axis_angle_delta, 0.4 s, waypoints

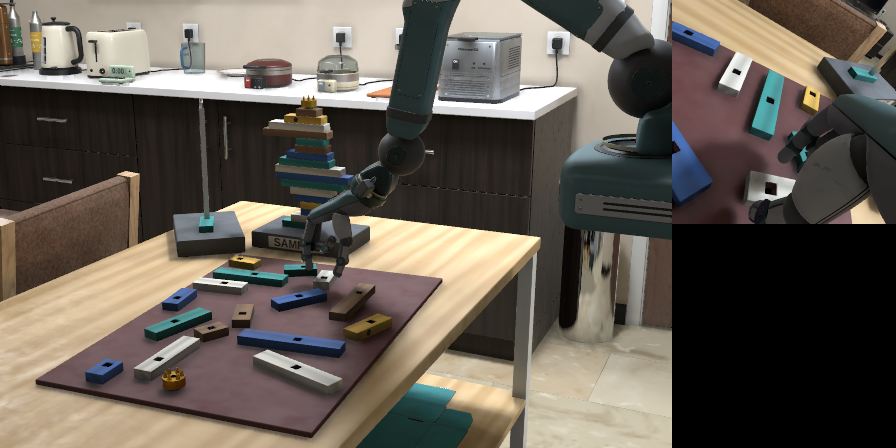R 547 99 44, 4 23 -97, 99 -15 0, 27, tips 15 18 125, 15 76 125, 6 43 74. Base. Camera -113 1377 526, 43 -86 -27, -90 -44 -1

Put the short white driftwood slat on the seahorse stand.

position: -0.1 0.1 -2.0; rotation: 0.80 -0.22 0.55 0.1; thumb: 0.0 0.0 0.0; index: 0.0 0.0 0.0; middle: 0.0 0.0 0.0
base: 0.0 0.0 0.0
